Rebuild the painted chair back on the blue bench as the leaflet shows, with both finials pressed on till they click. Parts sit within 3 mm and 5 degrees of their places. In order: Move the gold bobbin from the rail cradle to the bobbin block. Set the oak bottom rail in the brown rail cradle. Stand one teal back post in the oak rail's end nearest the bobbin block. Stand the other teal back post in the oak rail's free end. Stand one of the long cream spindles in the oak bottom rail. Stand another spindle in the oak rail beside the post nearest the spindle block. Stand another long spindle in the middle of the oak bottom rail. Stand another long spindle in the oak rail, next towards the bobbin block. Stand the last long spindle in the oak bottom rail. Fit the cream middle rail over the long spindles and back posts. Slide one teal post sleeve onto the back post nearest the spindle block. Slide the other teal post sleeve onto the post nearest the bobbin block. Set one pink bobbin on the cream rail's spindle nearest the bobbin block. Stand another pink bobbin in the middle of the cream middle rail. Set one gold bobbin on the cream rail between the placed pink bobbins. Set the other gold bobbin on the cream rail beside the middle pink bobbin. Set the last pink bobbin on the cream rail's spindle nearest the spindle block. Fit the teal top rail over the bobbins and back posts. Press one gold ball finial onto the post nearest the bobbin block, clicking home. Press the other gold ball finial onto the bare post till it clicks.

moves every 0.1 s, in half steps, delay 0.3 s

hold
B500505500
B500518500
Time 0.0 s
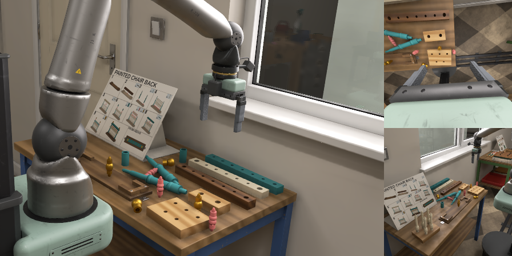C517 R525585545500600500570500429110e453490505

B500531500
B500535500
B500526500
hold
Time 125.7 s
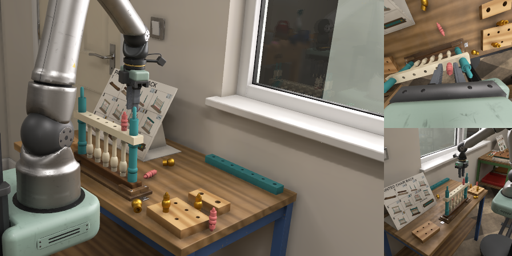C517 R462596599497600497555499416027e436492528

R525600531483470515500
R519602529483474517500
R513602527487480516500
R511598524492486512500
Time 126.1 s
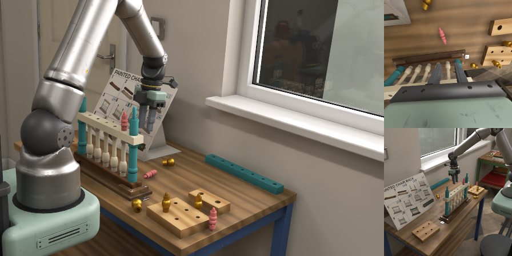C517 R472615608491599486570497429033e450504548

R507590520
R505570514500498502500
R502542506
R500520502
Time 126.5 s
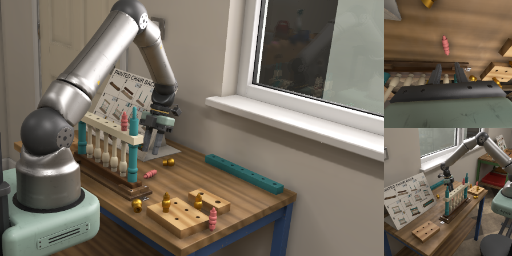C517 R475637614482595474581499441033e461523565

hold
hold
hold
R500508500500496500500
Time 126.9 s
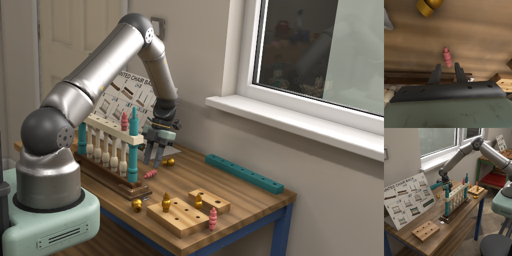C517 R476648616481595473582500442033e464530570

R502518502500492502500
R500528502500492500500
R500534500
R500530500500498500500
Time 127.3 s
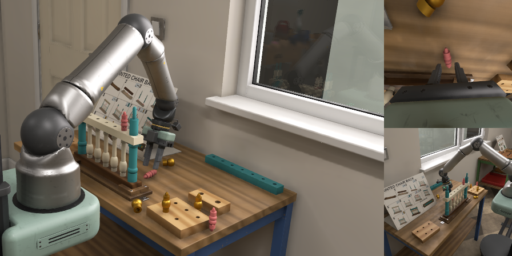C517 R476649616482595473583500444033e464531570

R502522500
R500510500
R500504500500500500467
R500500500
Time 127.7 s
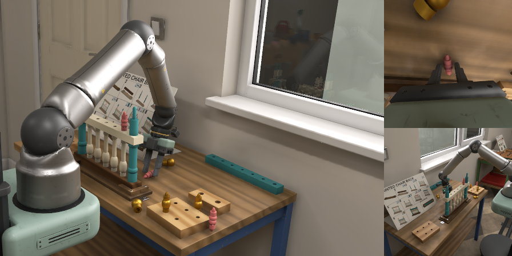C517 R476656616482594472584500446033e465535573

hold
hold
hold
R500494500
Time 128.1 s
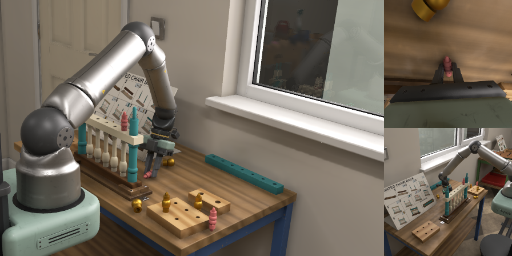C517 R476657616482594472584500446020e465536573

R500486500
R500472500502500498500
R498456504504502496500
R488436512513510486500
R479424521523518475500
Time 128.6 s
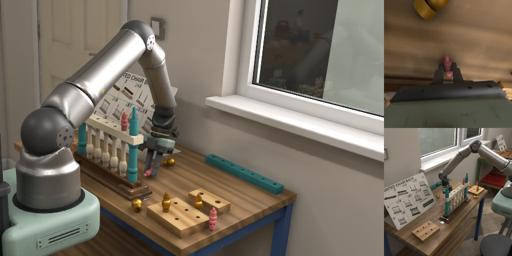C517 R476655616483595473584500446020e465535573

R471420525529522465500
R469424525532526457500
R467426521532526453500
R467426517530522453500
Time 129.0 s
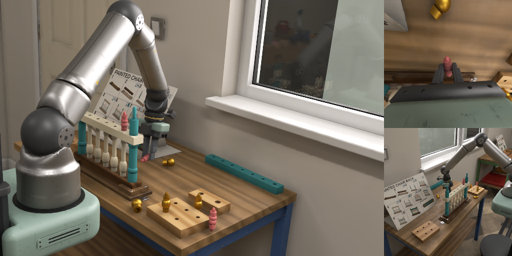C517 R473640619494599486579496438020e457522567

R470430511530520455500e388458459
R470434505528518457500e394468460
R472434501528518459500e394480460
R472436497530518461500e398488460
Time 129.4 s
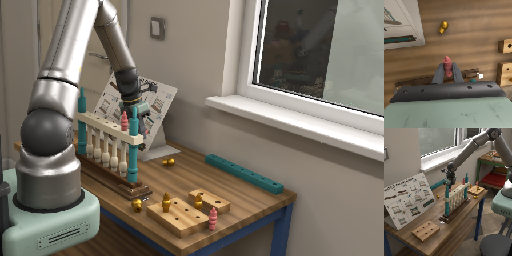C517 R465624624528596508563488423020e433506558

R470436491530516461500
R465436485530518457500
R457438480532520455500
R447446470532520453500
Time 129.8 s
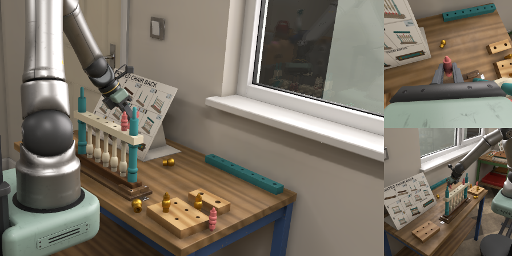C517 R459609623556580522549489413020e410501548

R440460460530522451500
R439484462522518461500
R447510468513512476500
R471520479506508488500
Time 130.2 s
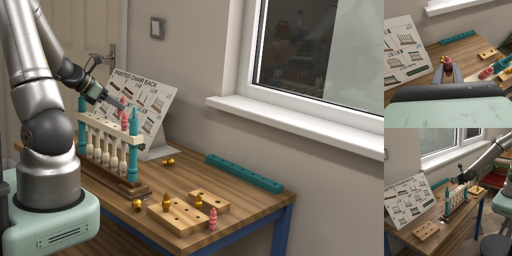C517 R449597617582551527533496406020e389503540

R488518492
R498512498
hold
hold
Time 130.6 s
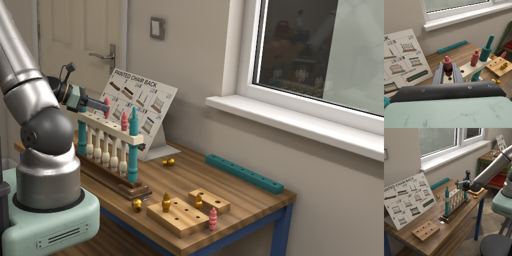C517 R440598612591534524525500403020e374511538

hold
R500502500
R500506500
R500510500
R500510500
R500510500
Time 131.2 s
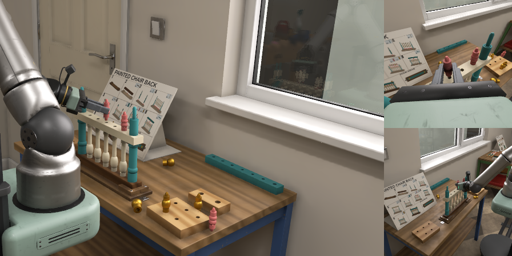C517 R440599612591534524525500403020e373512539

R500510500
R500510500
R500510500
R500510500
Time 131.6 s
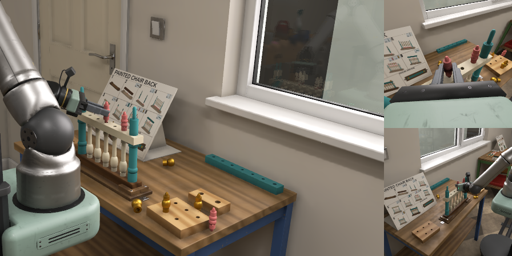C517 R440601612591534524525500403020e371513540

hold
hold
hold
R500500500500500500510
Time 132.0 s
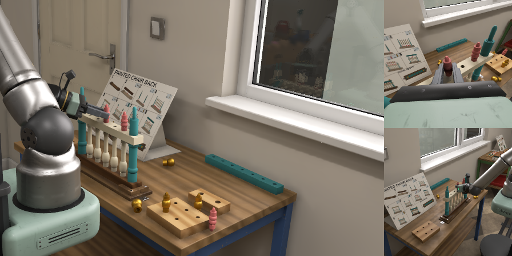C517 R440604612591534524525500403020e370515541

hold
hold
hold
R496500500
R488496498
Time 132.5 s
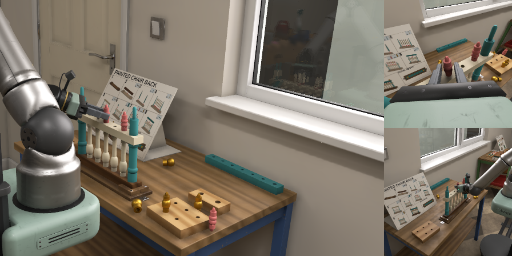C517 R440604612591534524525500403030e370515541

R476492495e508488490
R462486490e515480485
R460484488e526476489
R476490493e538476506
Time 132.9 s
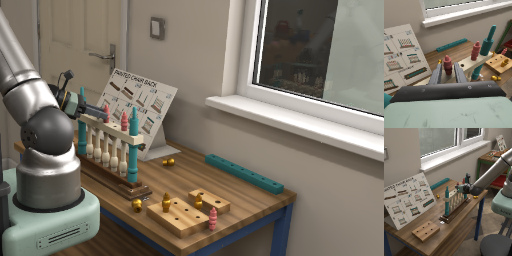C517 R438603611591534524525500403030e370515541

Re545480520
Re547484524
Re547486524
R500500500e545488522
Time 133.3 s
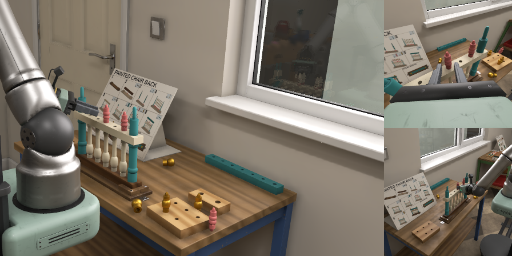C517 R432601610591534524525500403030e376510539

Re543490522
Re543492522
Re543494522
Re543496520
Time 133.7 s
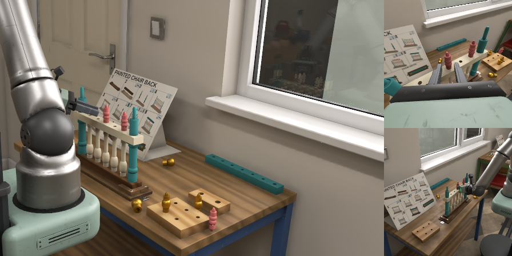C517 R432601610591534524525500403030e386507544

Re541498520
R500498500e541498518
R500476492498498502500e538482490
R501446484498496506500
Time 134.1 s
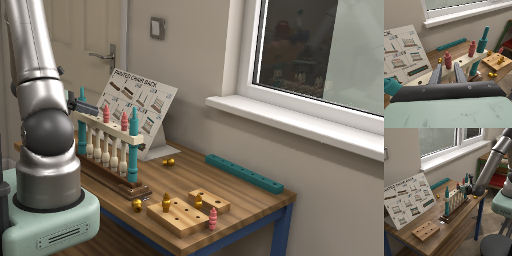C517 R432601610591534524525500403030e396505549

R519428477493490514500
R547426474485484521500
R571436471481482527500
R581452467477482531500
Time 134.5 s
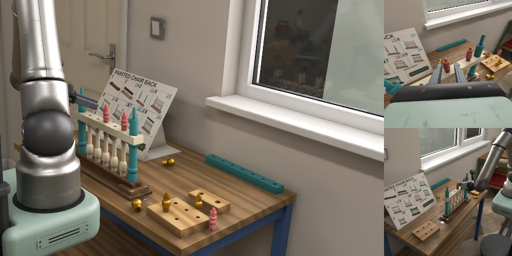C517 R432593607589537526528499404030e404501546

R589474466475482531500
R594490464473480531500
R594506462473480531500
R592520458473480531500
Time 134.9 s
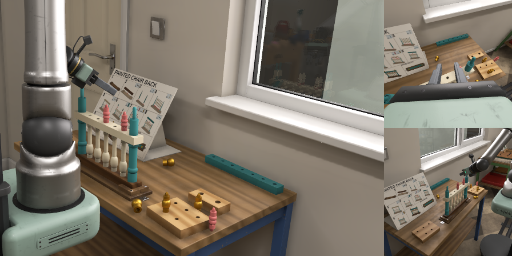C517 R448580600575559529541493409030e419489518

R588534455473480531500
R586542455473478531500
R580546455475476529500
R572550455477474527500
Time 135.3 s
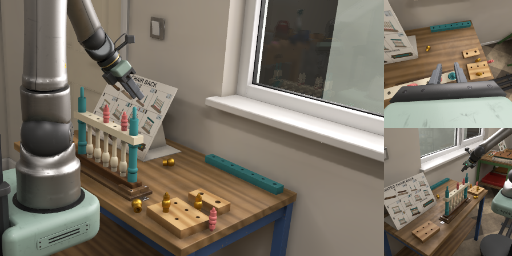C517 R469583591554581525557487419030e426487502

R566554457481472525500
R564556455481470525500
R564560453481468523500
R562566450479466523500
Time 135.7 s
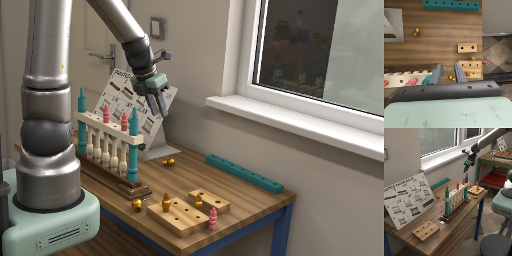C517 R486593581530594517573488433030e428487506

R560570446479466521500
R558572444481466517500
R556574444485470513500
R552578446492478508500
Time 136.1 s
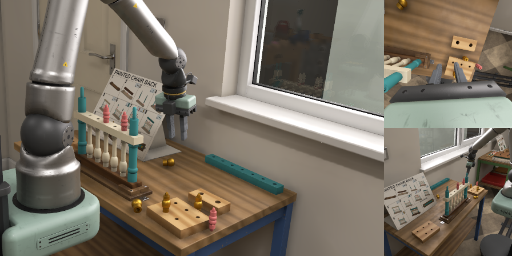C517 R500607570510599507588495453030e436490523

R546580452498486504500
R534576461
R523562475502498500500
R510540490
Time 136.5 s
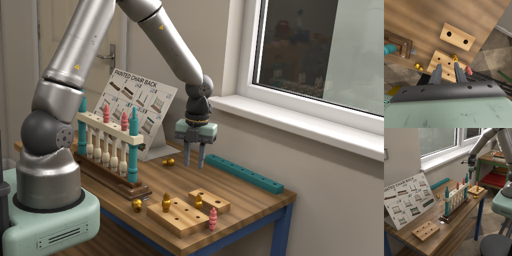C517 R512624558500600499596500472030e452498536

R502520498
hold
R500500500
hold
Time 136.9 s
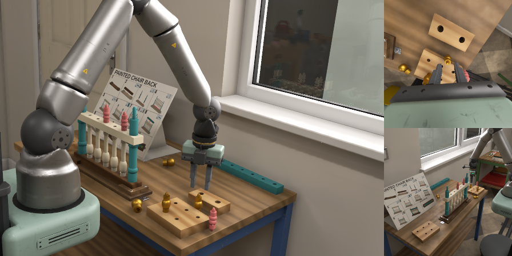C517 R516636554499600500596501473030e464505539

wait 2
Re509496486
Re515496475
Re515496473
Re513496476
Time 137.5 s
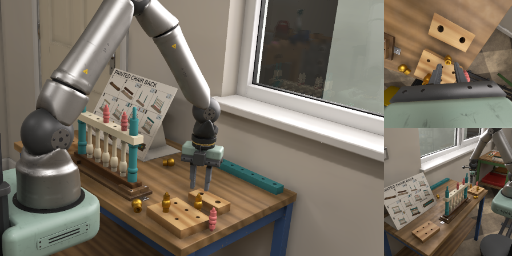C517 R516636554500600500596500473030e464505540

hold
hold
hold
hold
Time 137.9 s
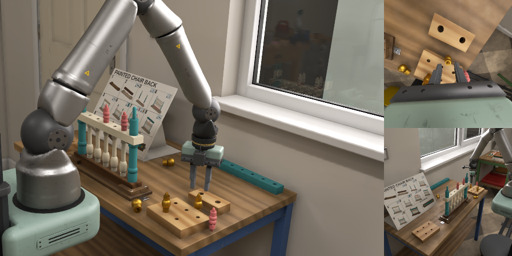C517 R516636554500600500596500473030e467504534

R500510500
R500520500
R500530500
R498536500
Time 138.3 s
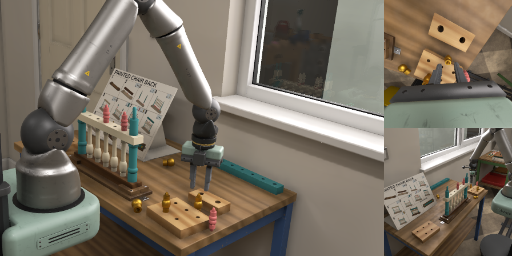C517 R516637554500600500596500473030e467504534

R500532500
R500524500
hold
hold
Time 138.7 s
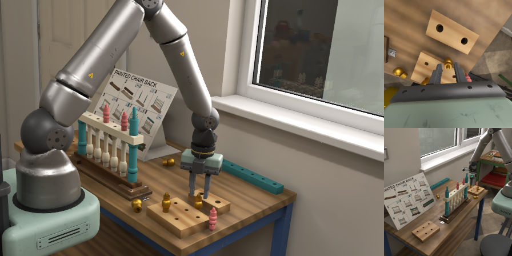C517 R516644554499600500596501473030e471507536

R500500500500498500470
hold
hold
hold
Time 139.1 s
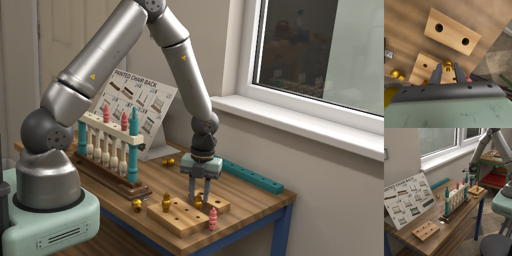C517 R516646554500600500596500473028e473509537

R500500500
R500494500
R500486500
R498470502500502500500
R492454510
R477440527500508500500
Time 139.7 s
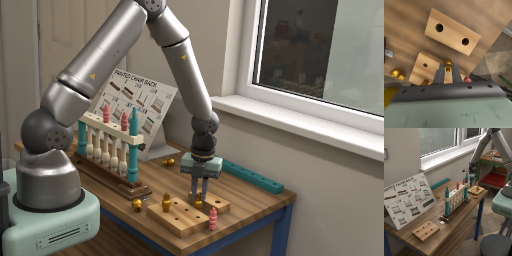C517 R516645554500600500597500474017e473509537

R460434548500514500500
R445436562502520498500
R439442570502526498500
R439446572502528500500
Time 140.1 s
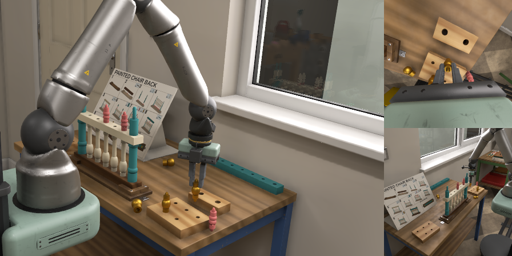C517 R512634558500600500595500470017e465503535

R439448574502528502500
R437448572502528502500
R435448571502526500500
R435446569502526500500
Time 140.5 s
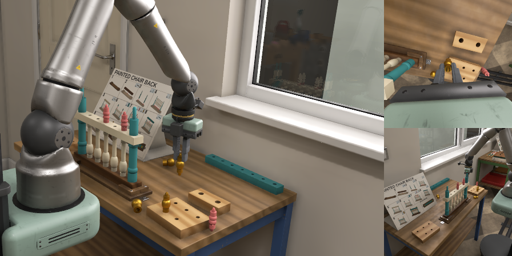C517 R499621573501600502588500452017e450497535

R433446567502528502500
R431446565500528502500
R428444561498526502500
R422446553498526502500
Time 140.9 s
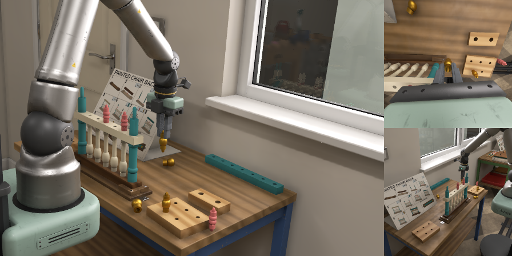C517 R485609589501600503576501435017e440494533

R418452545498526502500
R409462528498524502500
R403476512498520502500
R416494495498514500500
